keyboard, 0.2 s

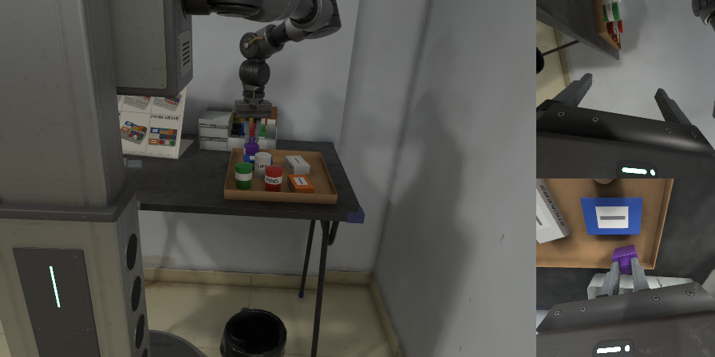R -30 396 1206, 0 100 0, -96 0 -27, 21. L -264 368 748, 94 9 33, 19 -94 -29, 110. Base. Camera 1193, 2 41 91, 100 -6 0

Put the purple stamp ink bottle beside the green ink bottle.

R> r1 x2
